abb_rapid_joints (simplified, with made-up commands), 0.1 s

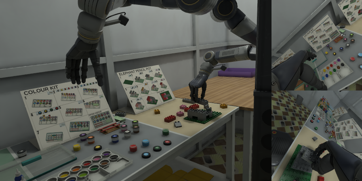R joints -21 -43 42 116 62 -74 -88, 212 -254 108, 4 -6 -100, 46 89 -4, 26, tips 15 25 124, 24 66 126, 6 67 125, -10 43 56, -22 42 51. L joints -2 102 101 113 -68 -98 -128, 362 400 331, 0 0 -100, -95 30 0, 96, tips 15 12 123, 21 -106 124, 4 -106 125, -13 -107 122, -28 -104 102. Torso joints 731. Base. Camera -95 856 422, 53 -82 -21, -85 -52 -9
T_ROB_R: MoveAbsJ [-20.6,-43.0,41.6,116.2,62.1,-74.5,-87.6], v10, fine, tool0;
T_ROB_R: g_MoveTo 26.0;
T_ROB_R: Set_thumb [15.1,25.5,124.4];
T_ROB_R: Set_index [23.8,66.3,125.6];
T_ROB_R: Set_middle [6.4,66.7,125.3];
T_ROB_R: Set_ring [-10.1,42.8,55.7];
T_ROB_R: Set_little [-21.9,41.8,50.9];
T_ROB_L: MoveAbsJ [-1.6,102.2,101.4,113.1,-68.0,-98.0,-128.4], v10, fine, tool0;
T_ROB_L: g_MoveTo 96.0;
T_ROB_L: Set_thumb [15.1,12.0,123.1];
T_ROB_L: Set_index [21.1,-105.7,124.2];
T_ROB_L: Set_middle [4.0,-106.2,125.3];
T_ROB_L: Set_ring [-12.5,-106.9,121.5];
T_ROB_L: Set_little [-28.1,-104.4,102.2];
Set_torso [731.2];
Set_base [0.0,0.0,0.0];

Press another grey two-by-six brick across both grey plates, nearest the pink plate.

T_ROB_R: MoveAbsJ [-27.8,-41.1,49.1,107.8,67.4,-81.2,-97.1], v400, fine, tool0;
T_ROB_R: g_MoveTo 11.0;
T_ROB_R: Set_thumb [17.1,49.5,117.4];
T_ROB_R: Set_index [22.2,53.0,121.6];
T_ROB_R: Set_middle [5.8,55.6,121.1];
T_ROB_R: Set_ring [-10.6,42.5,55.6];
T_ROB_R: Set_little [-21.5,41.6,50.9];
T_ROB_L: Set_thumb [15.0,12.0,123.1];
Set_base [0.1,0.1,0.0];
